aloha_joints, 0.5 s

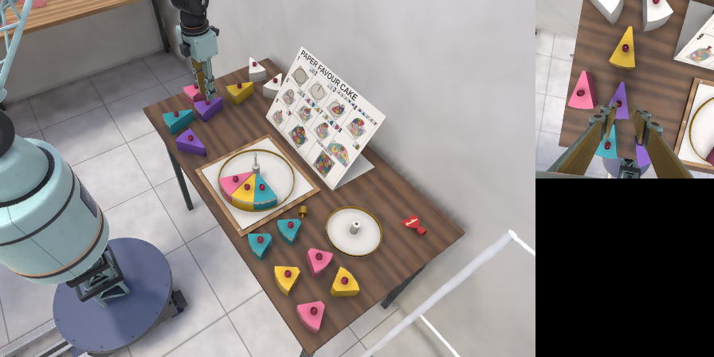R joints -17 42 120 -4 18 17, 654 185 126, 0 -2 -100, 8 -100 2, 38. Torso joints 201. Base. Camera 265 -797 971, 33 49 -80, 83 -56 0
[-0.299, 0.738, 2.100, -0.072, 0.314, 0.290, 0.22, 0.201, 0.000, 0.000, 0.000]

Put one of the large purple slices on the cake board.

[-0.309, 0.761, 2.096, 0.004, 0.281, 0.265, 0.22, 0.201, 0.000, 0.000, 0.000]
